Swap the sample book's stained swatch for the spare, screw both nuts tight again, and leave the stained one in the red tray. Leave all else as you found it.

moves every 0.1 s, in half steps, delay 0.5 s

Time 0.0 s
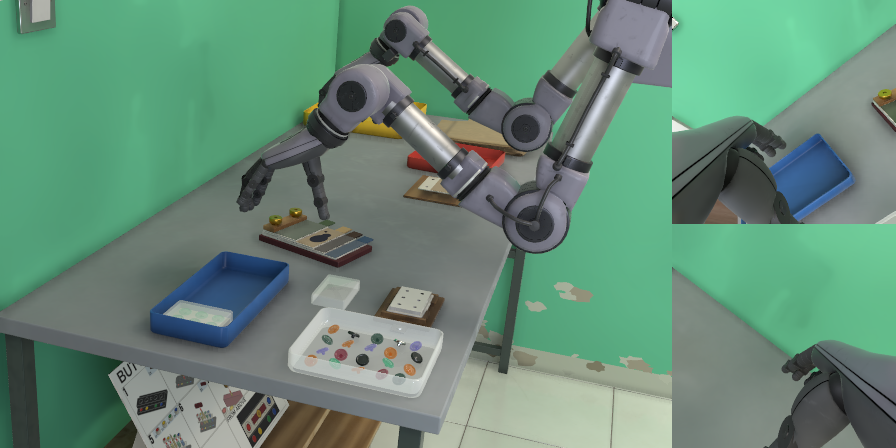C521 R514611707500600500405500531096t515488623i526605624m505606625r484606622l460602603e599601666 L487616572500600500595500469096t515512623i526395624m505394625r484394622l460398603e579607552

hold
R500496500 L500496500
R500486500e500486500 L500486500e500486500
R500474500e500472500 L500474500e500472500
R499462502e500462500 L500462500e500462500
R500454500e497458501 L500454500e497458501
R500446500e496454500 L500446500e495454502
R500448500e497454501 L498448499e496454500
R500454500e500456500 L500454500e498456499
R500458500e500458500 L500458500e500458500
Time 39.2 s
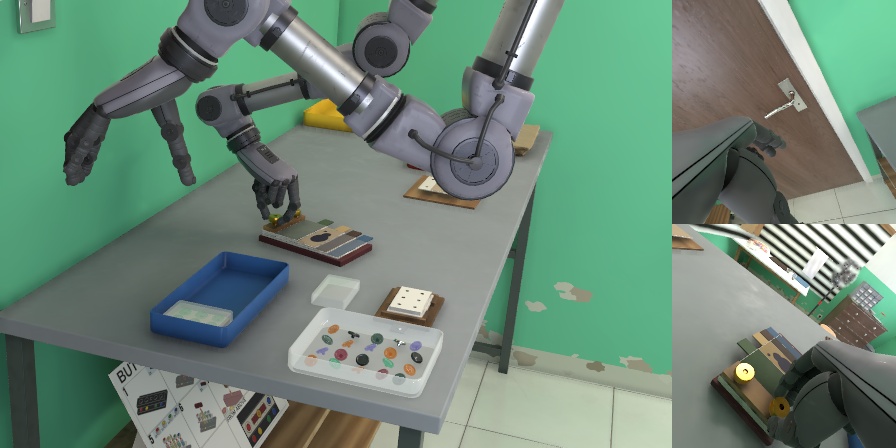C521 R480644637500600500590500456021t515529624i522565625m505564626r488543556l472541550e522560622 L447577484500600500600500499096t515512623i526395624m505394625r484394622l460398603e540568493

R503500499497612501500m500503500r500498508l501498506
R501500498496612503500l500499505
R501500498498608504500r500500504l500500504
R502500496499608502500
R501500498499612502500r500500502
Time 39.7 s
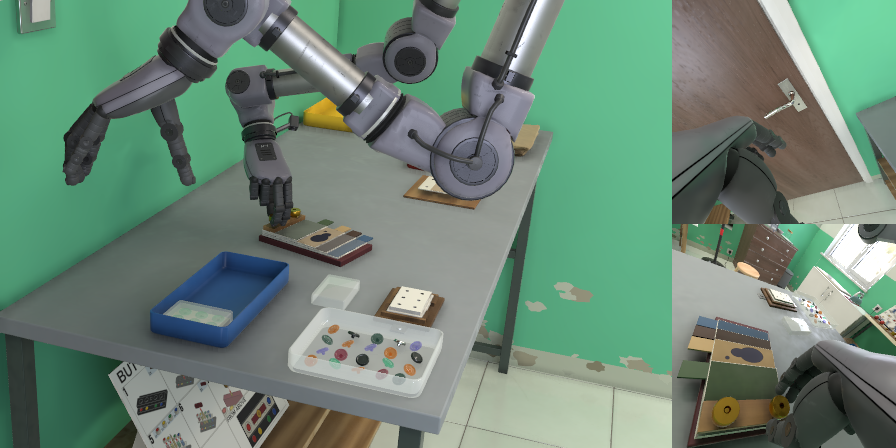C521 R480644637501600502519501402033t515523624i523572625m505572625r488541559l473539553e541565637 L447577484500600500600500499096t515512623i526395624m505394625r484394622l460398603e540568493

R499500497501610503500
R499500497501608503500
R499500497501604503500
R499500497503600504500
R497498496504600502500
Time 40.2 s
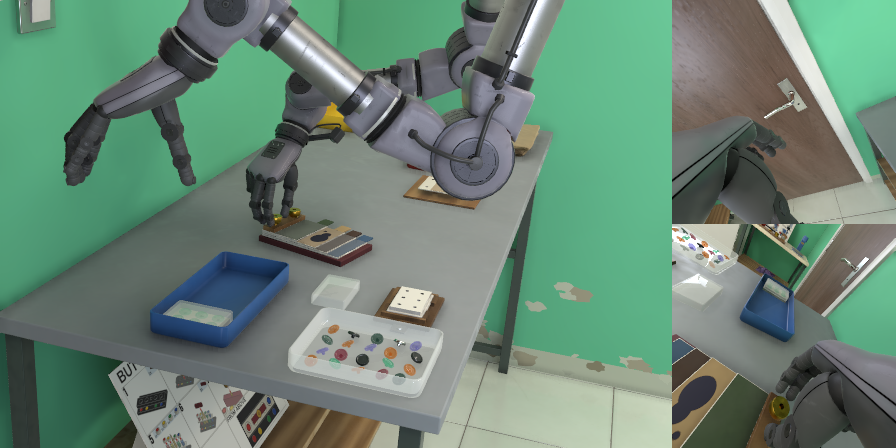C521 R480644637502600500427501432035t515522624i523572625m505572625r489540565l473538559e569567640 L447577484500600500600500499096t515512623i526395624m505394625r484394622l460398603e540568493

R499500497502600501500
R496500498504602502500
R498500499504606500500
R496500498503608499500
R497500501503608499500
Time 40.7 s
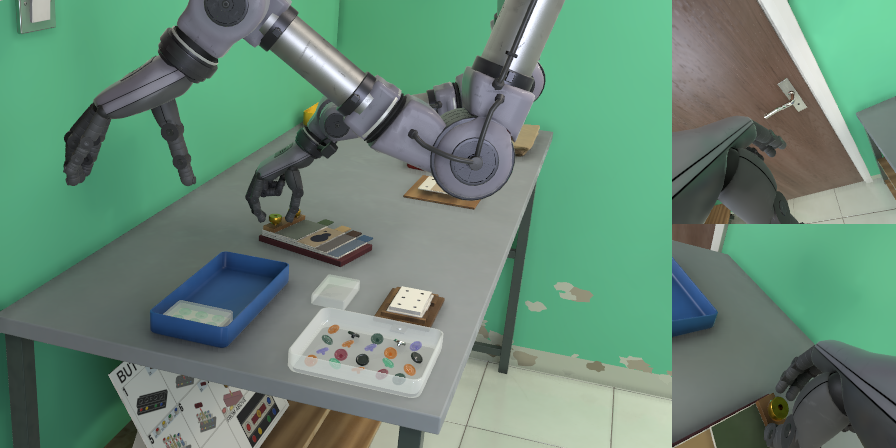C521 R480644637501600499402502520035t515522624i523572625m505572625r489540566l473538559e579570619 L447577484500600500600500499096t515512623i526395624m505394625r484394622l460398603e540568493

R497498501503610499500
R498498499503612499500
R498498499504610497500
R499500502502612496500
R499498502501610498500
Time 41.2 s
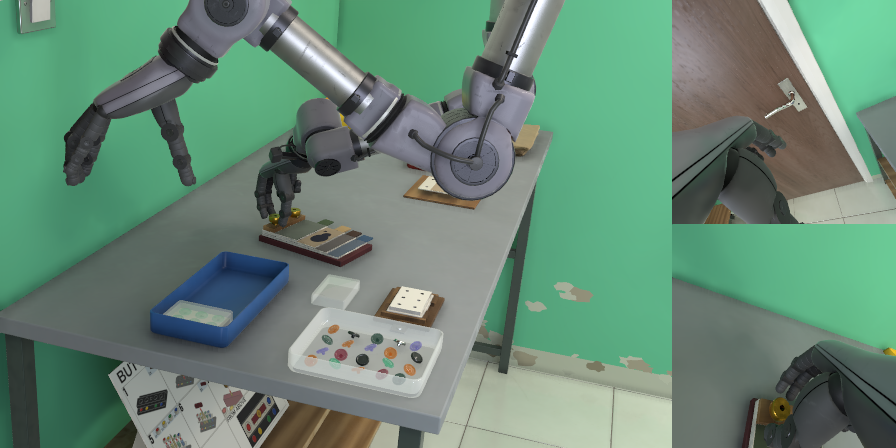C521 R480644637500600498459502591035t515522624i523572625m505572625r489540566l473538559e568572604 L447577484500600500600500499096t515512623i526395624m505394625r484394622l460398603e540569493

R499498502501610498500
R500498500499608497500
R499498502497608496500
R502498501498580495500
R502496501500538496500
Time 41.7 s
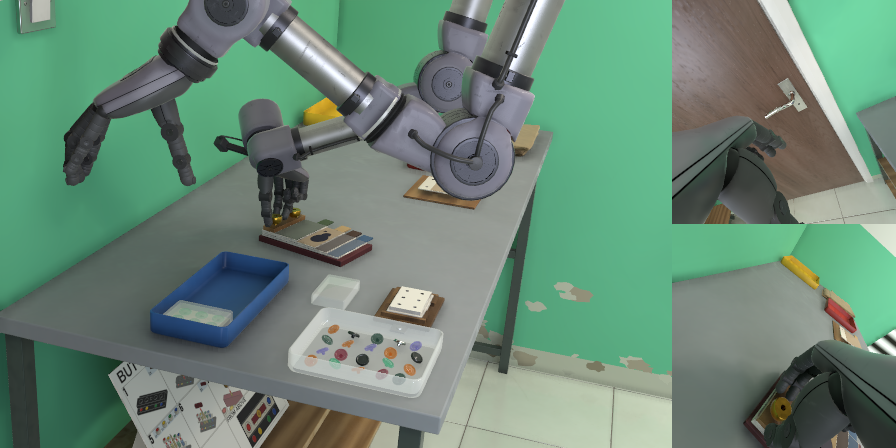C521 R480644637499600500556501583035t515522624i523572625m505572625r489540566l473538559e542569603 L447577484500600500600500499096t515512623i526395624m505394625r484394622l460398603e540569493

R502498496499510497500
R501500498
Rm500499500
Rt500504500i500496500m500496500
R499502497499500502500t500505500i500495500m500495500
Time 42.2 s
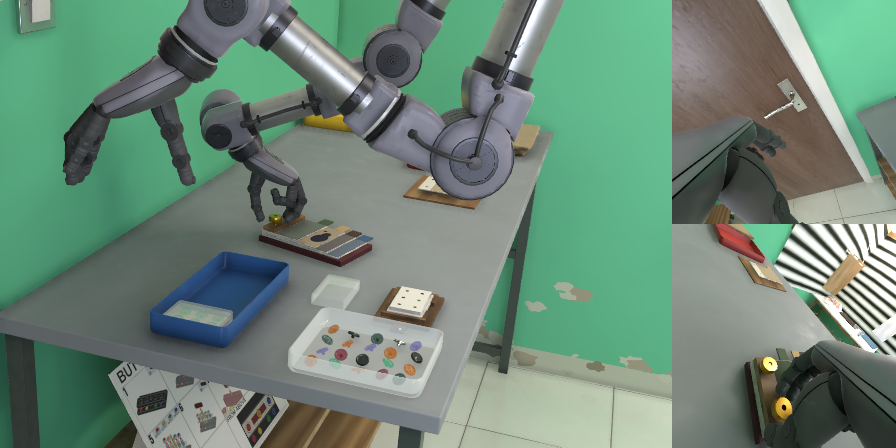C521 R480644638500600500598500522035t515522624i523572625m505572625r489540566l473538559e525562612 L447577484500600500600500499096t515512623i526395624m505394625r484394622l460398603e540568493

Rt500505500m500495500
Rt500504500i500495500m500495500
Rt500504500i500495500m500495500
Rt500504500i500495500m500495500
Rt500504500i500499500m500499500
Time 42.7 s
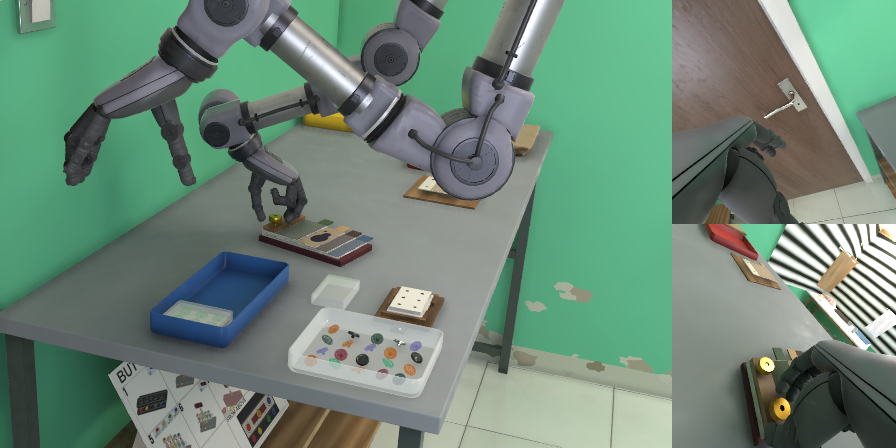C521 R480644637500600500598500522029t515525624i522569625m505569625r489540566l473538559e525562612 L447577484500600500600500499096t515512623i526395624m505394625r484394622l460398603e540568493

Rt500501499i500499499m500498499
Rt501506498i500496499m500496498r500500499l500500499
Rt501511497i499493498m500493497r500500497l500500497
Rt501514496i499492498m500492497
Rr500500497
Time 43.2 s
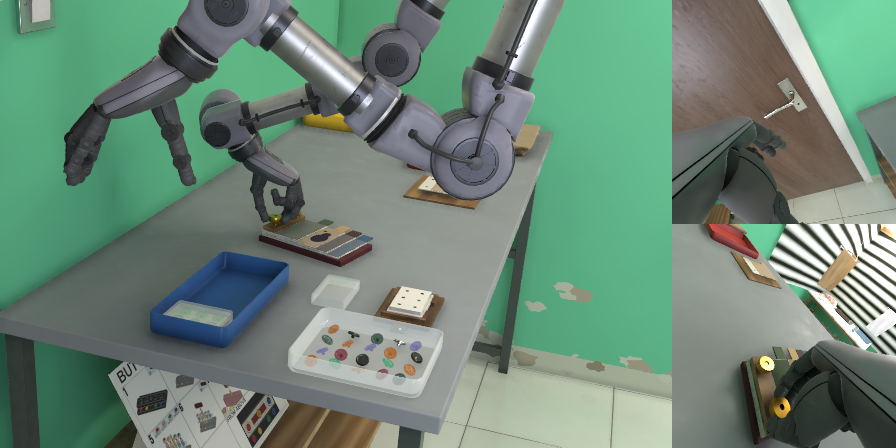C521 R480644637500600500598500521020t515530624i522565625m505564626r489540566l473538559e525562612 L447577484500600500600500499096t515512623i526395624m505394625r484394622l460398603e540568493

R498500499500474500500i499492498r500500497l500500498
R498500499500432500500l500500498
R499500497500404500500r500500497l500500498
R501500498502394501500r500501497l500501498
R501500498502392501500
R501500498502394501500r500501497l500501498
R501500498502392501500
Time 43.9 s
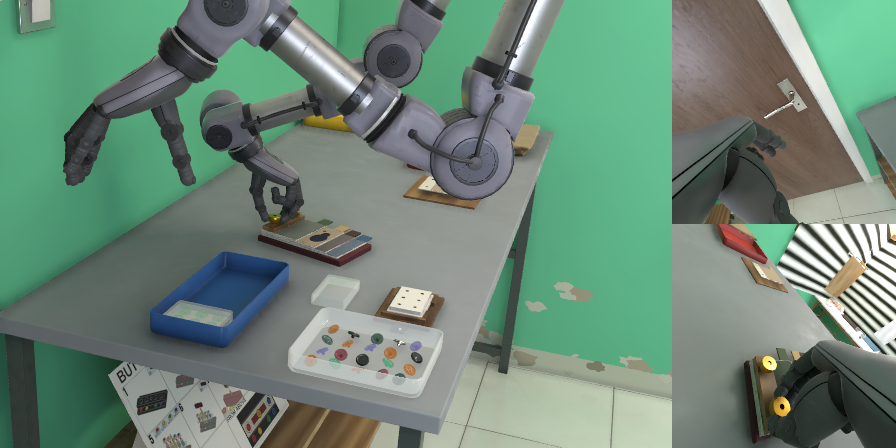C521 R479644637500600499591500542017t515531624i522564625m505563625r489540561l473538555e528564609 L447577484500600500600500499096t515512623i526395624m505394625r484394622l460398603e540568493

R501500498499392502500
R503500499499392502500r500501499l500501499
R502500501501394503500
R502500501501396503500
R503500499499392502500
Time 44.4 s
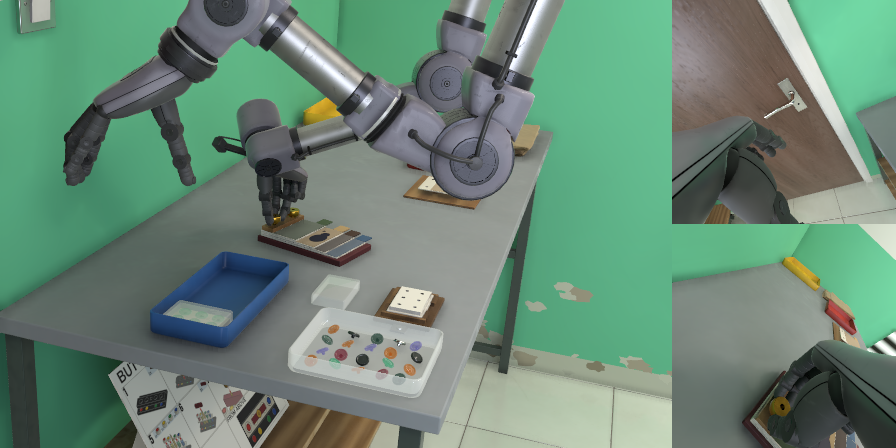C521 R479644637501600500518500598017t515531624i522563625m505563625r488541557l473539552e552570602 L447577484500600500600500499096t515512623i526395624m505394625r484394622l460398603e540568493

R503500499499392502500
R504500502499398502500
R504500502499402502500
R502498501499402502500
R502500501499402502500
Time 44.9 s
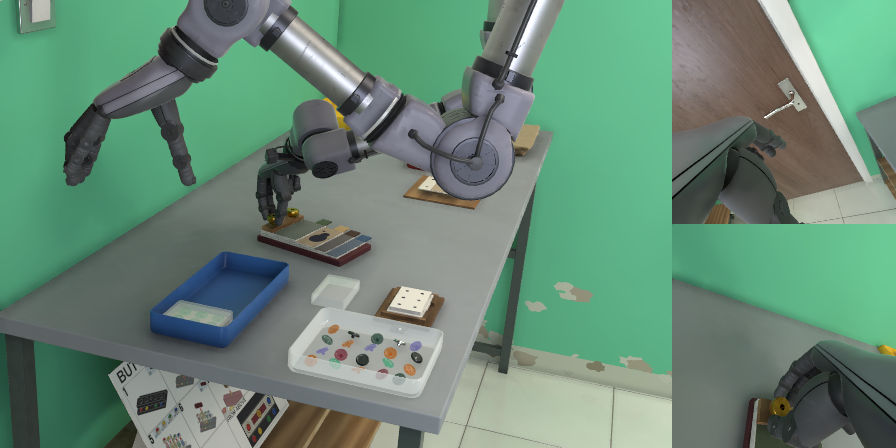C521 R480644636501600500429501571017t515531624i522563625m505563625r488542556l472540551e574571608 L447577484500600500600500499096t515512623i526395624m505394625r484394622l460398603e540568493

R502500501498398499500
R504498502498396499500
R502498501497394501500
R502500501498394499500
R502500501496394498500
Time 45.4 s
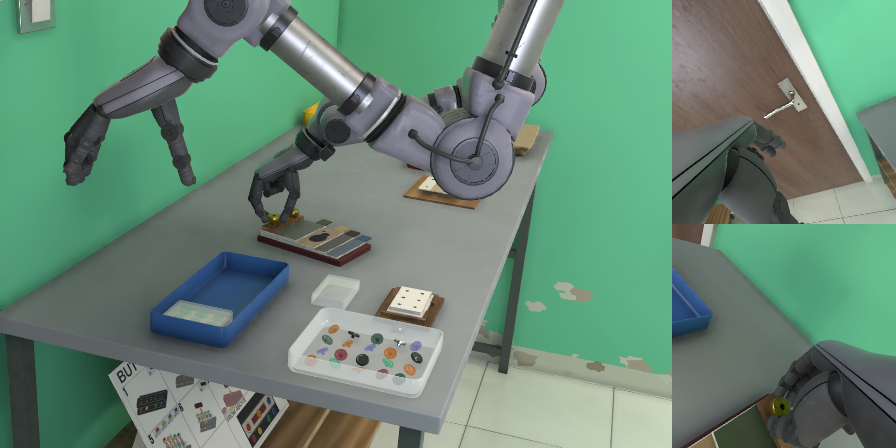C521 R480644636500600501401500488017t515531624i522563625m505562625r488542556l472540551e579570626 L447577484500600500600500499096t515512623i526395624m505394625r484394622l460398603e540568493

R502498501496392498500
R501498503498394499500
R500498500498410499500
R500494500499448497500
R502492501
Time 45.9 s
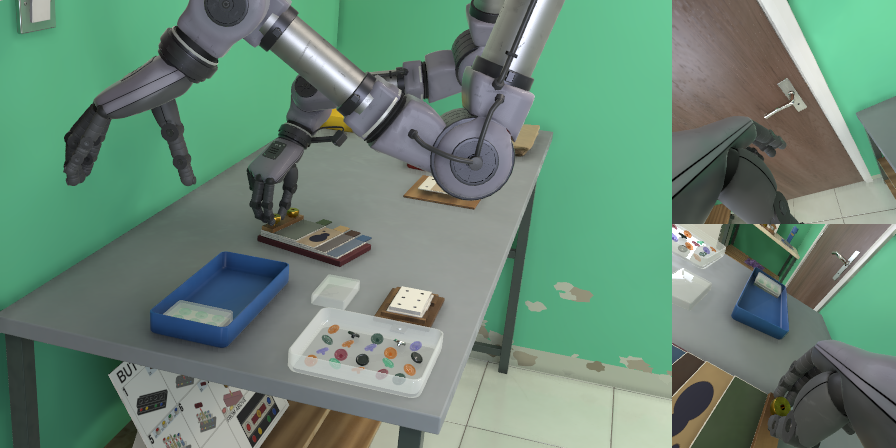C521 R480644637500600501453501412017t515531624i522563625m505563625r488542556l472540551e562566641 L447577484500600500600500499096t515512623i526395624m505394625r484394622l460398603e540568493

R502492501
R502492501
hold
hold
hold
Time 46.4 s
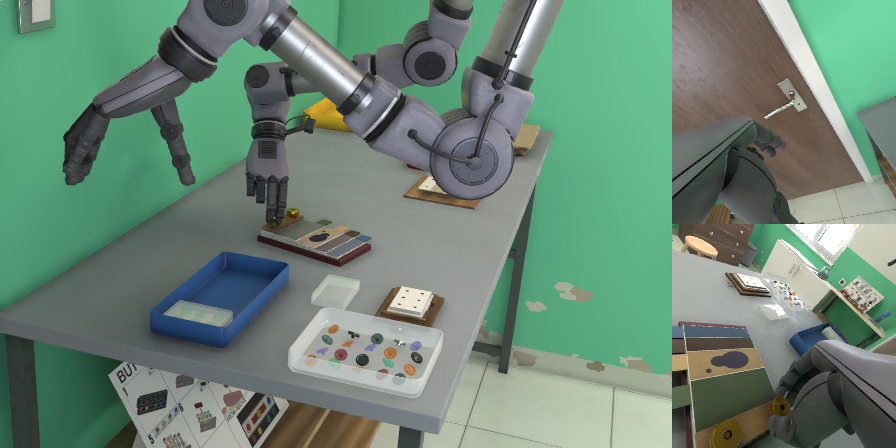C521 R480643637499600500512500401017t515531624i522563625m505563625r488542556l472540551e544565638 L447577484500600500600500499096t515512623i526395624m505394625r484394622l460398603e540568493

R500490500
R499482502500502500500
R498480508500514500500
R496484518500528500500
R495490529498544499500
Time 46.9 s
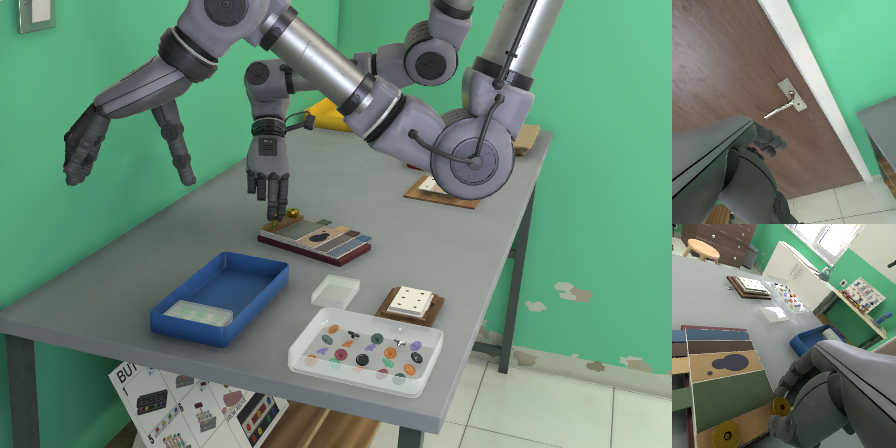C521 R480642637500600500512500401017t515531624i522563625m505563625r488542556l472540551e545565639 L447577484500600500600500499096t515512623i526395624m505394625r484394622l460398603e540568493

R493496537498556499500
R491500540500564500500
R490500542499568502500
R489500544499568502500
R491500545502570501500
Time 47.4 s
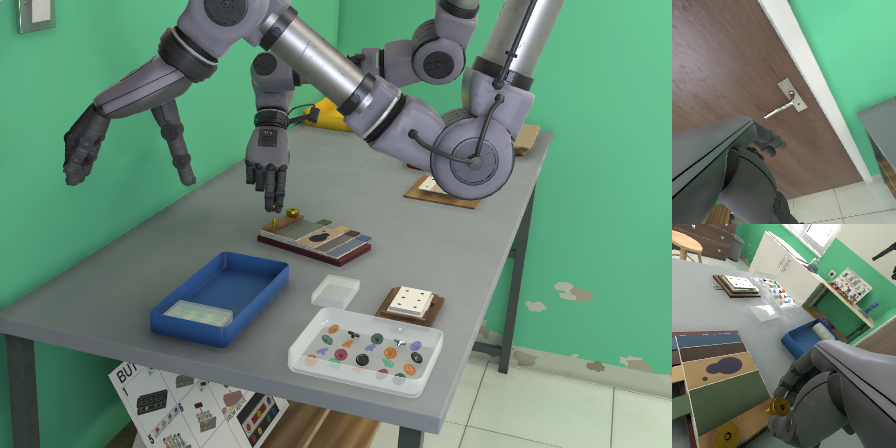C521 R479638640500600500493500400017t515531624i522563625m505563625r488542556l472540551e550564644 L447577484500600500600500499096t515512623i526395624m505394625r484394622l460398603e540568493

R489500544502570501500
R490502542499568502500
R489502544499568502500
R492502543502568501500
R491506540502566501500
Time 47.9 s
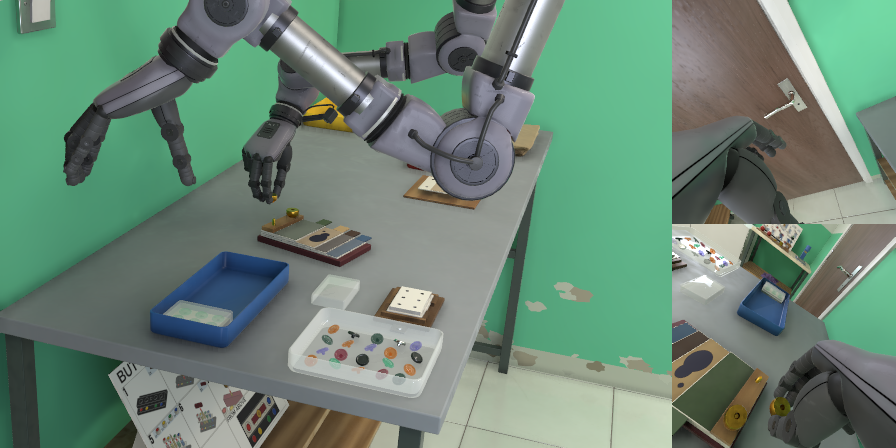C521 R477638652501600500437500423017t515531624i522563625m505563625r488542556l472540551e562561652 L447577484500600500600500499096t515512623i526395624m505394625r484394622l460398603e540568493

R489512539502564501500
R492524538502562501500
R491534536502556501500
R495546524502540501500
R496552513503524499500
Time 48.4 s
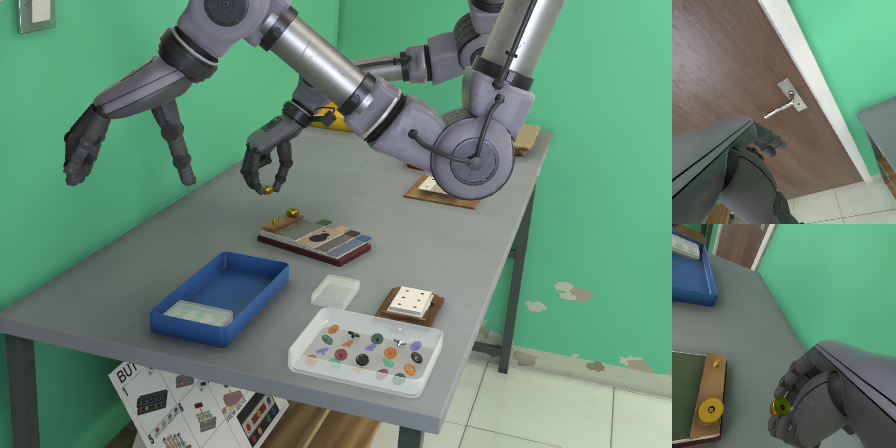C521 R474638663501600499404500473017t515531624i522563625m505563625r488542556l472540551e570562652 L447577484500600500600500499096t515512623i526395624m505394625r484394622l460398603e540568493

R500544504503512499500
R500528500
R500518500
R500514500
R500508500
